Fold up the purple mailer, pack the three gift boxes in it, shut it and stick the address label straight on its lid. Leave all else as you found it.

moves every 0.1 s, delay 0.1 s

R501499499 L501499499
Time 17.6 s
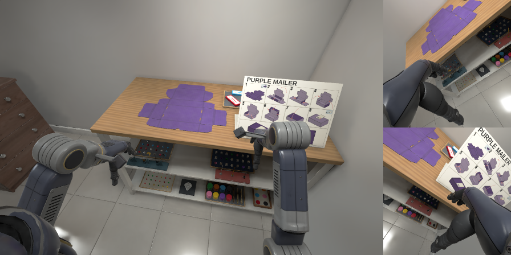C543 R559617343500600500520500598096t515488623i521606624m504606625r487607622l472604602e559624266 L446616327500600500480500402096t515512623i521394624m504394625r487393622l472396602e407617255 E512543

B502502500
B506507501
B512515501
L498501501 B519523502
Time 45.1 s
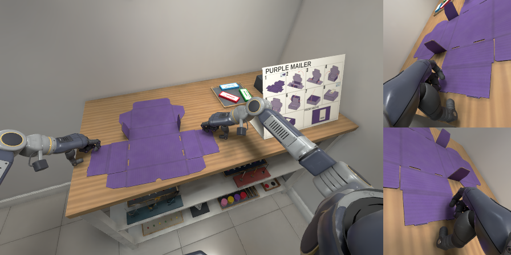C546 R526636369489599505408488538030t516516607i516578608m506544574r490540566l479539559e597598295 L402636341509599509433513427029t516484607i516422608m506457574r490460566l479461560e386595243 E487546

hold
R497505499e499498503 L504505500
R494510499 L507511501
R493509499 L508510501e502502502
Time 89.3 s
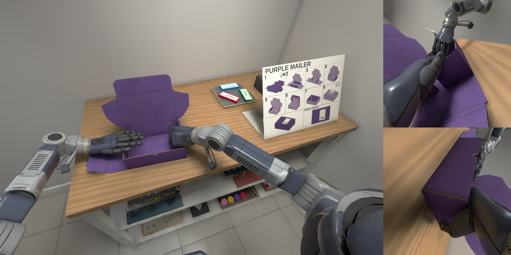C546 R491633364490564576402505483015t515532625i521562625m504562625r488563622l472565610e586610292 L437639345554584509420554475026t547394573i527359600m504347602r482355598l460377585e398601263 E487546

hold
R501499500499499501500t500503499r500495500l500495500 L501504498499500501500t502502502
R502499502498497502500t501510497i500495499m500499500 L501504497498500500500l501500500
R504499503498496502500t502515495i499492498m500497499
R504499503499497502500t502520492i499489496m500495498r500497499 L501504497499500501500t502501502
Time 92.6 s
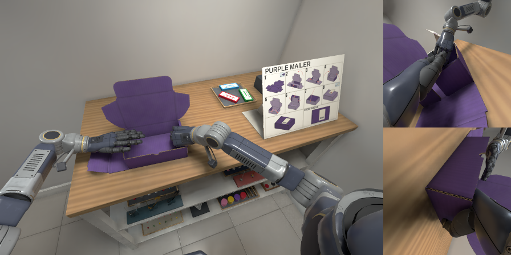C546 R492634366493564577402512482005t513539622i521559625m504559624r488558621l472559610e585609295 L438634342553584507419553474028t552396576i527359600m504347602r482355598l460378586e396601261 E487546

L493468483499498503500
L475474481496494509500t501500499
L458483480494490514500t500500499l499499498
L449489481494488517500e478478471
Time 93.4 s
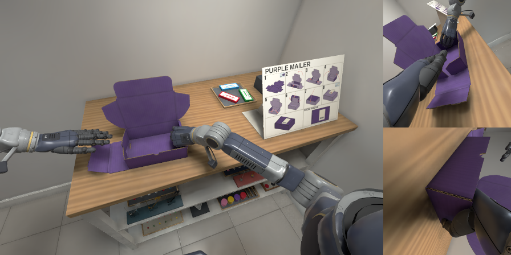C546 R492634366493564577402512482005t513539622i521559625m504559624r488558621l472559610e586609295 L408618327521598505416521449028t555396574i527359600m504347602r482355598l460378586e381587240 E487546

L456497485494488515500l500499498e491479483
L470514486496487509500
L483529487497487505500t501500500
L491530490498489503500l500499499
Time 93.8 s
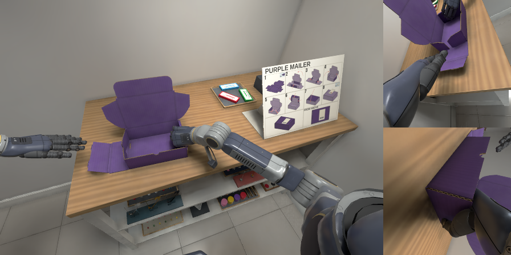C546 R492634366493564577402512482005t513539622i521559625m504559624r488558621l472559610e586609295 L388619320500600499426499433028t556396575i527359600m504347602r482355598l460378586e377580231 E487546

L495522493499492502500t501500500
L498511496500496501500l500498498
L500503499500499500500t499500500l500498498
Lt498499500
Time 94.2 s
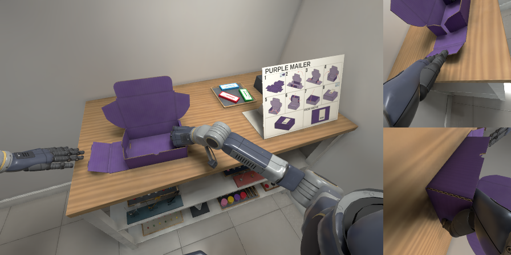C546 R492634366493564577402512482005t513539622i521559625m504559624r488558621l472559610e586609295 L385629316497600497435496424029t557397575i527359600m504347602r482355598l460377585e379585226 E487546

Lt499500500
hold
Ll500501500
L501499501
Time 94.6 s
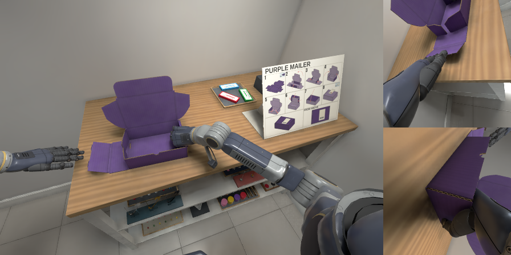C546 R492634366493564577402512482005t513539622i521559625m504559624r488558621l472559610e586609295 L385629316498600497435496424028t555396575i527359600m504347602r482355598l460376584e379585226 E487546

Ll500501501
hold
L501499500
hold
Li500500499r500498498
Lt506503501i499501501
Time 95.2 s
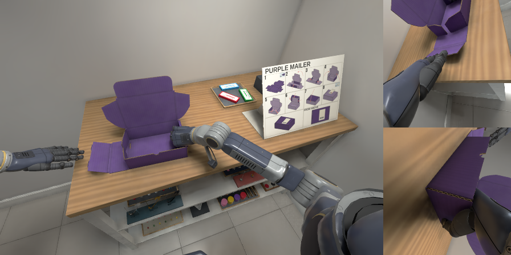C546 R492634366493564577402512482005t513539622i521559625m504559624r488558621l472559610e586609295 L385628317498600497435496424029t555396575i527358600m504347602r482355598l460377585e379585226 E487546

Lt525524510i498504502m500503502
Lt529557527i497503502m500510505r502504503l502500500
Lt506588538i496506503m500515505r503507504l505499499
Lt462603531i496507504m500518503r505515508l507498499
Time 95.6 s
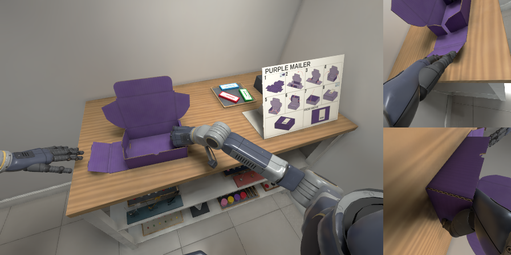C546 R492634366493564577402512482005t513539622i521559625m504559624r488558621l472559610e586609295 L385628317498600497435496424045t577418585i525363603m504351605r483355598l461377585e379585226 E487546

Lt433589508i498506503r503509503l507499500
Lt447554493r502503499l504499500
Lt471525488m500502499r500501499l502500500
Lt490508494l501499499
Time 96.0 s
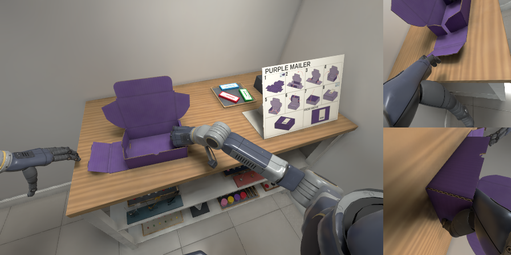C546 R492634366493564577402512482005t513539622i521559625m504559624r488558621l472559610e586609295 L385628317498600497435496424096t526528613i521370607m504369609r487367605l468376584e379585226 E487546

Lt497503496l501499499
Lt497501498
L505508501
L511518503t499499500i500501501m500501501r500501501l500501501e503507500
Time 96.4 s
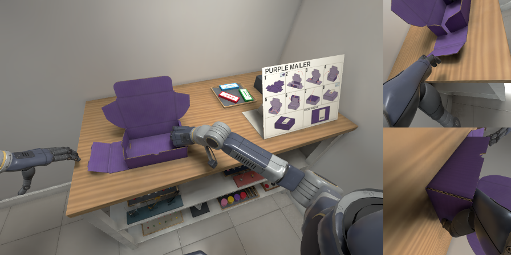C546 R492634366493564577402512482005t513539622i521559625m504559624r488558621l472559610e586609295 L385628317498600497435496424096t516536607i521370607m504370608r487369605l469375583e379585226 E487546

L515522504
L517519504t500498501i500502502m500501502r500502502l501501502
L520512506i500502501m500500501r500503502l501501502
L521505508502502499500t499500500i500502501
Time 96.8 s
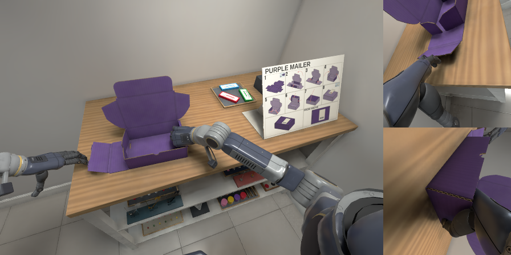C546 R492634366493564577402512482005t513539622i521559625m504559624r488558621l472559610e586609295 L391637318498600497435496424096t515535607i521371608m504371609r487370606l469376584e381589226 E487546

L522498510504505496500t500497504i500505504m500505504r500505504l501504504
L520491511507506494500t500495505r500505504l501504504
L517486511508507492500t500496504m500506504r500504504e503505504
L515484509508507492500t500495504i500505504m500505504r500505504l501503503e502503505
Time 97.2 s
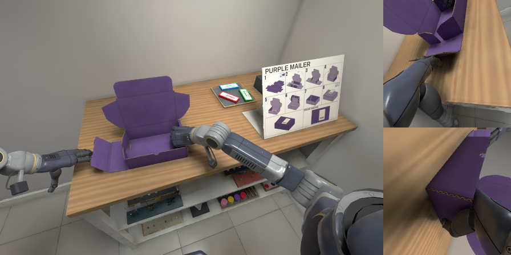C546 R492634366493564577402512482005t513539622i521559625m504559624r488558621l472559610e586609295 L399636322503600503431504428096t515532610i521376612m504375613r487375610l471380589e382593229 E487546

L514484509507506493500t500491506m500505504r500505504l501502502
L514484509506506493500i500506504m500506504r500506504l501503503
L515484509505507494500t500492505i501504503m500505504r500505504l500508507
L516484509504507495500t500494503i501504503m500506504r500505503l500509507
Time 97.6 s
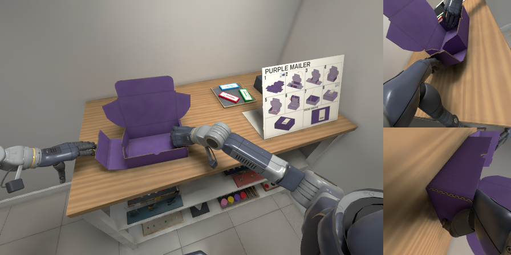C546 R492635366493563577402512482005t513539622i521559625m504559624r488558621l472559610e586609295 L406630327515598512426519436096t515524617i520384617m504381617r487381614l472383592e383595231 E487546

L517485509503507496500t500495503r500505503l500508507
L518485510502507496500t500494503i501502502m500506504r500506503l500506505
L518486510502507497500t500493504i501502502r500505503l500505504
L519487510502508497500t500495502i501502502m500506503r500506503l500505503e499494516
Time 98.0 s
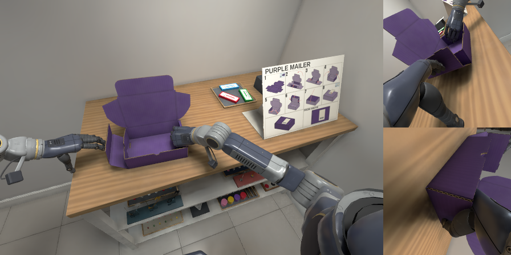C546 R492635366493563577402512482005t513539622i521559625m504559624r488558621l472559610e586609295 L413623331523596515421528445096t515517621i520391621m504387622r487388618l472392600e384594237 E487546

L519490510502508498500t500496502i501506503m500506502l500504503
L519492510501507498500t500495502i501503502m500507501r500506501
L520493509501506498500t500493502i501499500m500499500
L519494509501506498500t500489502i501500500m500502500r500505500l500501501
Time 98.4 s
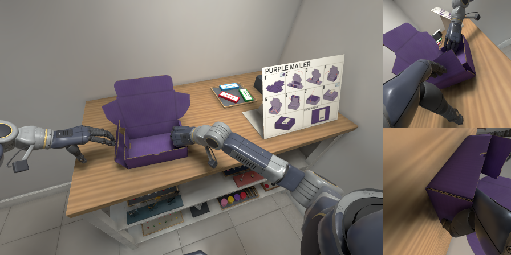C546 R492634366493563577402512482005t513539622i521559625m504559624r488558621l472559610e586609295 L421618335529595515417532455096t515511623i520398625m504395625r488394621l472398604e384592244 E487546

L519496508501506498500t501483503i500504502m500503501r500504500l500501500
L518497508501505498500t501479502i500507502m500507501
L517499507502504498500t501483501i500505501e504500510
L516502508503503498500t500488499i500504501m500504500e504501508
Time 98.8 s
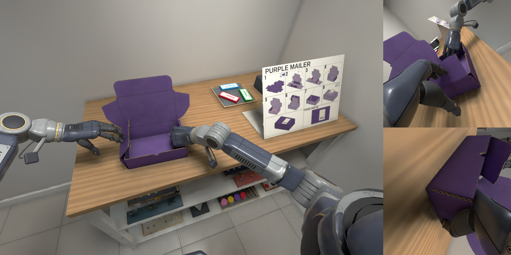C546 R492634366494563577402512482005t513539622i521559625m504559624r488558621l472559610e586609295 L429616339533593514414536463078t515494627i521403627m504398626r488400621l472401605e386592251 E487546

L515504508505503498500t500496498r500502500l500500501
L514506509506503499500t500495498i500504501m500504500r500504500l500502502
L513507509507503499500i500504500m500505500r500505500l500504502
L512508508508502500500t501488496i500512498m500512499r500510500l501509504
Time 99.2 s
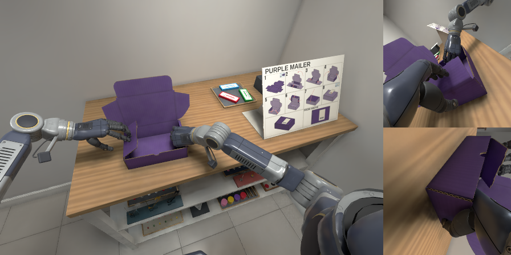C546 R492634366494563577402512482005t513539622i521559625m504559624r488558621l472559610e586609295 L435617342536591518413540470061t516481626i521408628m504403626r488402621l472401605e388594254 E487546

L510509507508502501500t500491497m500511499r500511500l501509503
L509510507508502502500t500490497i500510497m500510499r500511500l500508501
L507510508509502505500t500493498i500510498m500509499r500510500l500509500
L506511507510501508500t501488497i500512498m500510499r500510500l500509500
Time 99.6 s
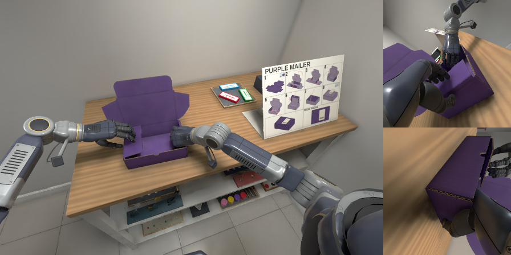C546 R492634366494563577402512482005t513539622i521559625m504559624r488558621l472559610e585609295 L439621346537589528412543479039t516471622i521419626m504415625r488414621l473413609e391598255 E487546

L506512507510499511500t500494499i500507499m500506500e499502496
L506513506510498514500t500500501i500502500m500501501
L505513506510497516500t500504502i500497501m500498501
L503513506510496517500t500502501i500496501
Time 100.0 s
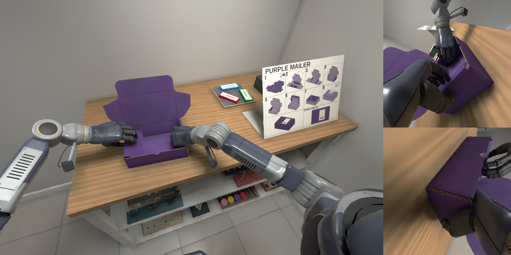C546 R492634367494563577402512483005t513538622i521558625m504559624r488557621l472559610e586609296 L440624349523588541406531484031t516470622i521425625m504423624r488423621l473421609e391599254 E487546

L500512504511496517500t500496499i500501500m500502500r500503500l500503500
L498510502511495515500t500495499i500504500m500503500r500504500l500504500
L497507501511495513500
L497505501512496510500t500496500i500505500m500502500r500502500l500502500e499504487
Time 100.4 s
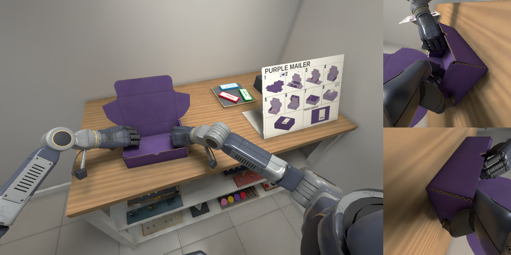C546 R492634366494563577402512483005t513538622i521558625m504559624r488557621l472559610e585609295 L439629351498583556402511481034t516471623i521422625m504424625r488426621l473424609e390600249 E487546

L497505501510497507500t500496499i500506499m500502499r500502500l500502500
L496506500508498505500i500507499m500502500l500502500
L496506500507499504500t500496499i500507499m500503500r500502500l500502500
L495506500505500502500t500496499i499507499
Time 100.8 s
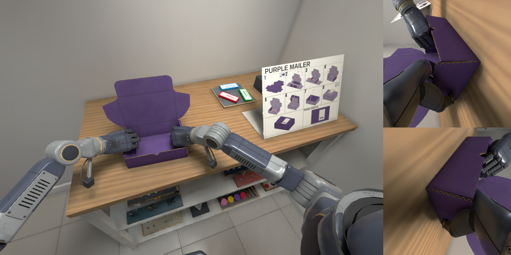C546 R492634366494563577402512483005t513538622i521558625m504559624r488557621l472559610e585609295 L437631352487573567403503477026t516467622i521425625m504426624r488429621l473427609e390602244 E487546

L496505500503500501500t500495499i499508499m500503499r500502500l500501500
Lt500495499i500509499l500502500
L497502501t500495499i500509499m500503499
R500500500500500500500 L500500500500500500500t500495499i500510499m500503500r500501500
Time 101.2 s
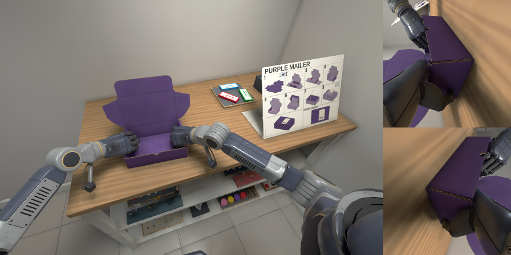C546 R492634366494563577402512483005t513539622i521558625m504559624r488557621l472559610e585609295 L437632352486569571403503478020t516462621i520425625m504428624r488431621l473428609e391605241 E487546

Lt501494498i500511498m500504499l500501500
Lt501492497i500511498r500502500l500501500
Lt501489496i500511498m500504499l500502500
Lt501488496m500503500
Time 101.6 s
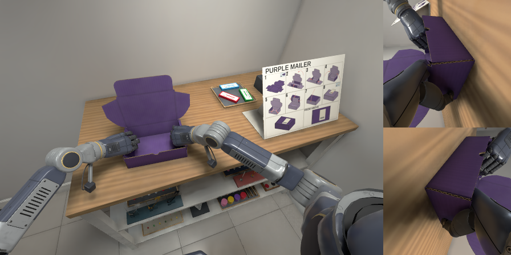C546 R492634366495564576402512483005t514539622i521559625m504559624r488558621l472559610e585609295 L437632351486568572403503478018t516462622i521428625m504430624r488432621l472430609e392605240 E487546

Rt503518493i499490496m501497499l500499500 Lt501487496i500512498
L498501499t502487495m500504499r500501500l500501500
L495502500i500513498m500505499l500501500
Lr500502500
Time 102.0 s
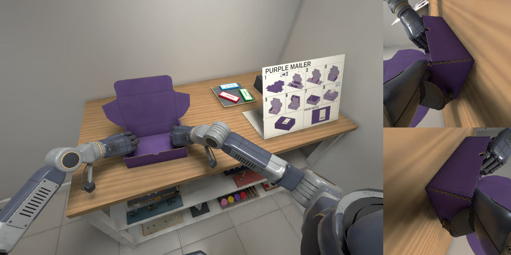C546 R492634366495564577402512483005t513539622i521559625m504559624r488558621l472558610e585609295 L437632351486569571403503478016t516461622i521428625m504431625r488433621l472431609e391605240 E487546

L496502500500499501500t502489496i499514497m500506499l500501500
Ll500501500
L497501500r500503499
hold
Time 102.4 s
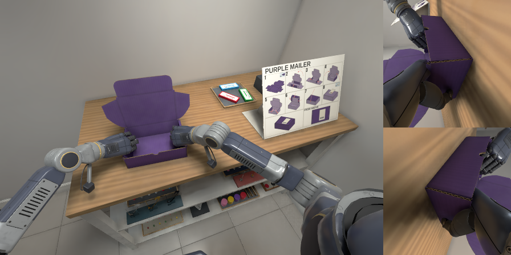C546 R492634366495564577402512483005t513539622i521559625m505559624r488558621l472558610e585609295 L436632351486569571403503478013t515459621i521429625m504431625r488434621l472433609e391605240 E487546

L498504501501498502500m501506498
L498508501502497503500r500502500
L498511500502497504500t503488495l500501500
L499514501501496504500
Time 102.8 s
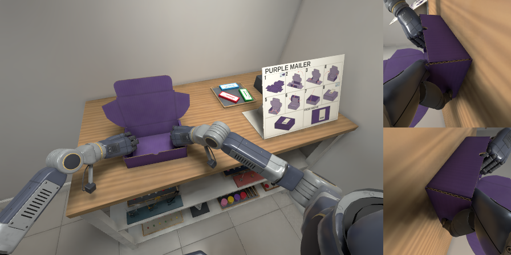C546 R492634366495564577402512483005t513539622i521559625m505559624r488558621l472558610e585609295 L436632352483567572403501476012t515459621i520431625m504433624r488435621l472433609e392606240 E487546

L499516501501497504500
L500518501502498504500t503489496i500508498m500504499r500502499l500501500
L501519501503498505500
L501520501504498505500i500506498l500502500
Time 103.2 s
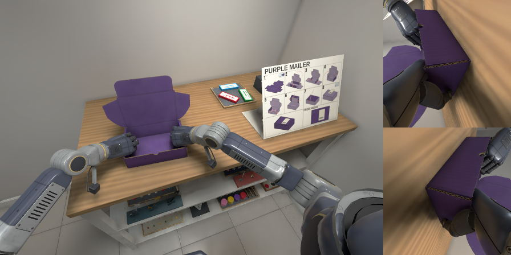C546 R492634367495564577402512483005t514539623i521559625m505559624r488558621l472558610e584609296 L435634352477567571404498470006t514457620i520437624m504436623r488436621l472434609e393607241 E487546

Lr500501500
Lt504488496i500506499m500502500
hold
Lt504487495m500502500r500501500
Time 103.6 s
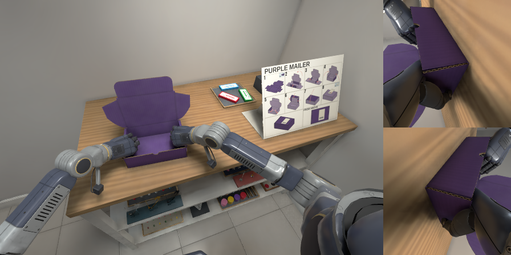C546 R492634367495564577402512483005t513539623i521559625m505559624r488558621l472558610e584609296 L436635352473566570406495468005t513458621i520439624m504437624r487436621l472436609e394609241 E487546

Lt504486495i500507498m500503500l500501500
R500496501499500503500 L499512502
R501491502498501506500 L498507503503502503500m500503499r500501500l500502500
R500490503498501506500 L498502505503503502500t504485494m500504499
Rm500495498 L499497506r500501500
